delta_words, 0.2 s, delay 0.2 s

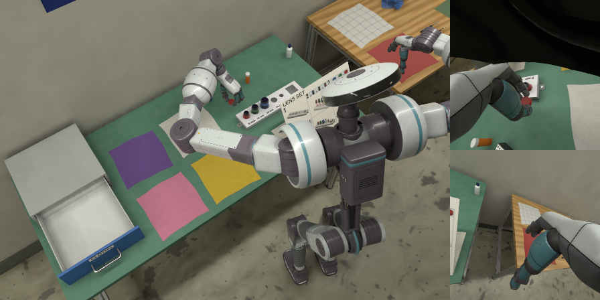R 745 1460 1403, 0 100 0, -14 0 99, 119, tips 21 -14 152, 30 130 154, 6 130 155. L -44 1635 1327, -1 100 0, -88 -1 48, 22, tips 22 -35 153, 30 -77 154, 6 -77 154. Base. Camera 1742, -4 85 53, 100 5 0

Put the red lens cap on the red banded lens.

R right 0t500500500i500500500m500500500 L right 53 down 1 near 30 cw 3 tipright 1 close 14t502486496i499508497m500505498 B500500500
